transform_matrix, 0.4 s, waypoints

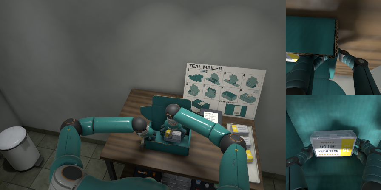R 584 -17 829, 22 0 -98, -2 100 -1, 84, tips 0 -50 146, 12 51 147, -12 50 146. L 540 114 833, 45 -3 -89, 0 100 -3, 4, tips 0 10 145, 12 -10 146, -12 -10 146. Base. Camera -189 -107 1791, 72 23 -65, 26 -96 -6
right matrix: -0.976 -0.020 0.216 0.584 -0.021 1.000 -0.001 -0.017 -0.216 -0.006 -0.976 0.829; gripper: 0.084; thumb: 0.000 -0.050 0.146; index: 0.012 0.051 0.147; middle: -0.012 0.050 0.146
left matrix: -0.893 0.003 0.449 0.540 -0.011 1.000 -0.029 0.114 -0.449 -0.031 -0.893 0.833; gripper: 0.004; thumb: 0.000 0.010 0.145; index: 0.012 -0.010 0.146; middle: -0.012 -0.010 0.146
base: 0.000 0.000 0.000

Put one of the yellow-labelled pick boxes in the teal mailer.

right matrix: -0.976 -0.020 0.216 0.590 -0.020 1.000 -0.001 -0.017 -0.216 -0.006 -0.976 0.828; gripper: 0.086; thumb: 0.000 -0.052 0.146; index: 0.012 0.053 0.147; middle: -0.012 0.052 0.147
left matrix: -0.894 0.003 0.449 0.541 -0.011 1.000 -0.029 0.114 -0.449 -0.031 -0.893 0.832; gripper: 0.000; thumb: 0.000 -0.008 0.136; index: 0.012 0.006 0.140; middle: -0.012 0.004 0.140
